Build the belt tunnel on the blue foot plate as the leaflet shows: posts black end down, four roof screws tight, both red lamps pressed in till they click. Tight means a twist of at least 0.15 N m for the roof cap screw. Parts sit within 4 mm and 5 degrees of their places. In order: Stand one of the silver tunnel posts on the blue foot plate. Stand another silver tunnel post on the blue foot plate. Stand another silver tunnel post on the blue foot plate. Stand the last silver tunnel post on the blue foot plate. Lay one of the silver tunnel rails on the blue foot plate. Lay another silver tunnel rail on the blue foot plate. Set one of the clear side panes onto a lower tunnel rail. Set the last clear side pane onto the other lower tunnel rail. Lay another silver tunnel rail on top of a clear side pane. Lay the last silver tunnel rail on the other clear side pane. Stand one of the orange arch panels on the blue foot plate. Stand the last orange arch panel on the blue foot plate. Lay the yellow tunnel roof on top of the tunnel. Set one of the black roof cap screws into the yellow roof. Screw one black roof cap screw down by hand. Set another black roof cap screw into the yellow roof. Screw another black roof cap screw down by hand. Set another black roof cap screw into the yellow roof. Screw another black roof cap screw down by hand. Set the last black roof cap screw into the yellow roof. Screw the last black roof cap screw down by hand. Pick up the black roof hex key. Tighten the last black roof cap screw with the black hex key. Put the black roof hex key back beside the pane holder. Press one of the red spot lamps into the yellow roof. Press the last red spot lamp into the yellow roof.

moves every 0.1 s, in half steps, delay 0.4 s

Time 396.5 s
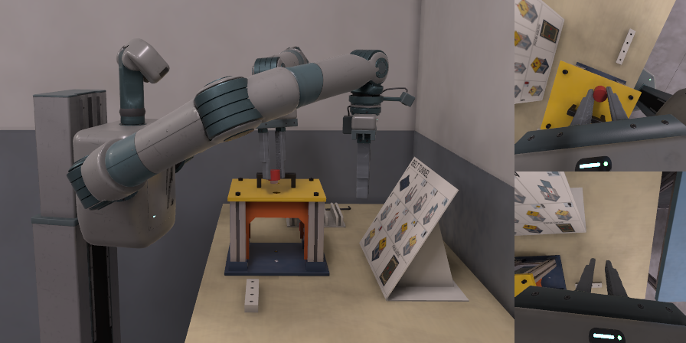C511 R557581570500600501480501402024e487529523 L513587640505599489413499451030e525519731

hold
hold
hold
hold
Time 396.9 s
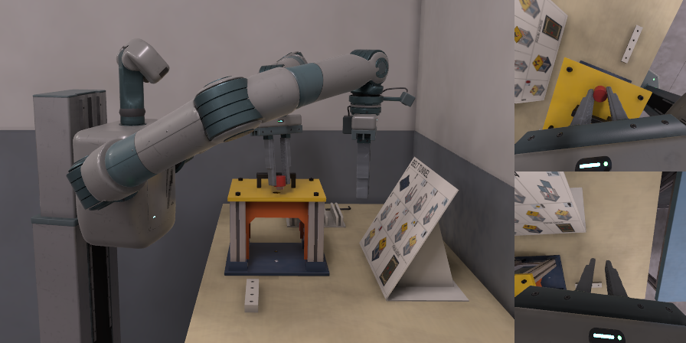C511 R557581570500600501480501402024e487529523 L515590641506599490413500451030e526521732

hold
L497500499
L496500497
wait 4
L497498504
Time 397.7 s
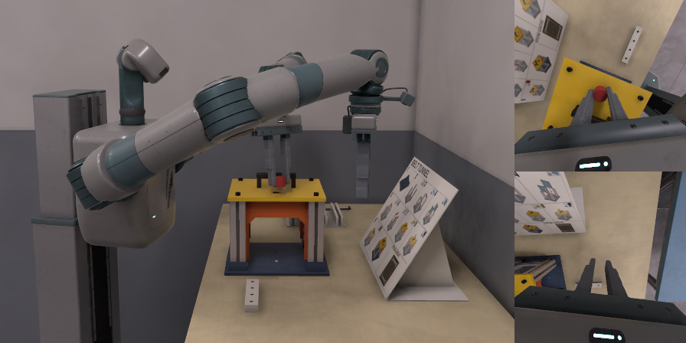C511 R557581570500600501480501402024e487529523 L515591641506599489413500450030e526521731

L495500507
L492502511
L490502511
L491502513
L491502513501500502500
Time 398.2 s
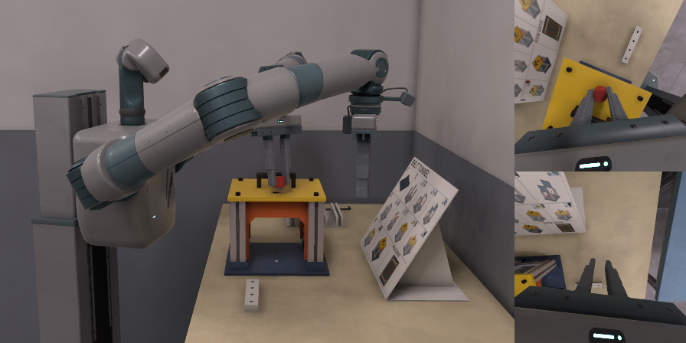C511 R557581570500600501480501402024e487529523 L515591641506599489413500450030e526521732

L492506511
L494508505
L495510503
L496508502
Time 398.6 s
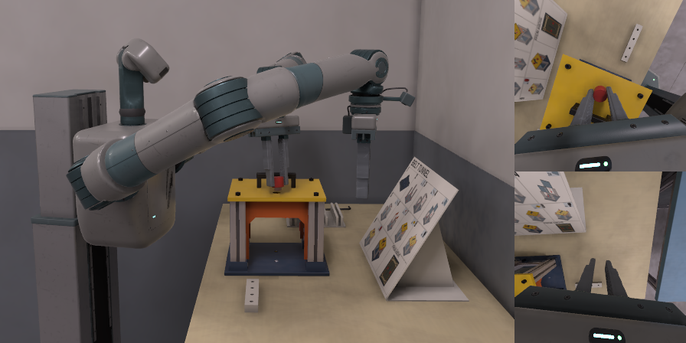C511 R556581570500600501480501402024e487529523 L513591643506599489413500450030e525522734

L497504504502500499500
L497502504503500501500
L496502502508500503500
L497504499512500507500
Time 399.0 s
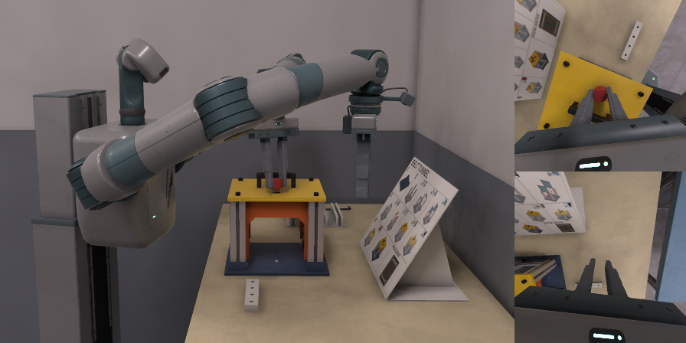C511 R557581570500600501480501402024e487529523 L513593644505599490413500450030e526523734

L497506499515500508500
L499506498515500508500
hold
L498500501505500502500
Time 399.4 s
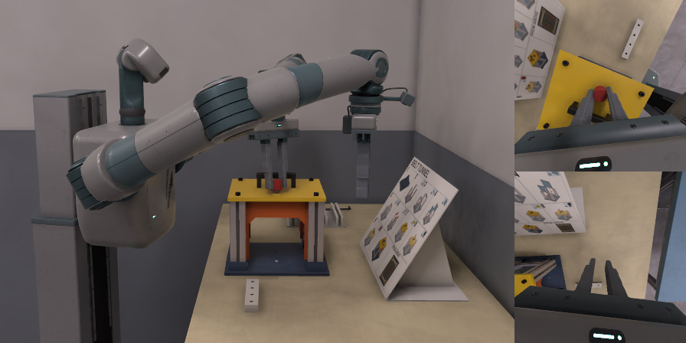C511 R557581570500600501480501402024e487529523 L513594644504600493413500450030e526522732

hold
hold
L498500501
hold
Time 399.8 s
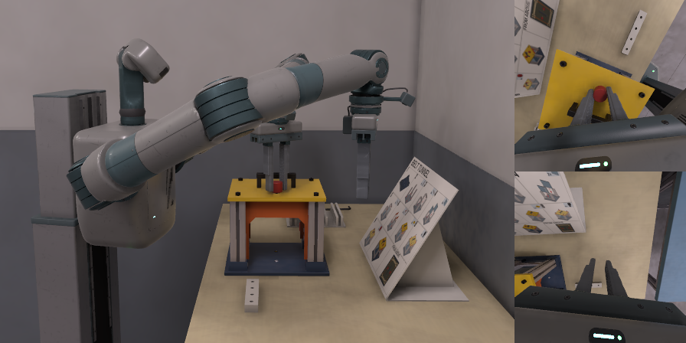C511 R557581570500600501480501402024e487529523 L513594644500600500413500450030e528522727

hold
L498502501
L498506501
L498510501
L498512501
L498514501
L498516501
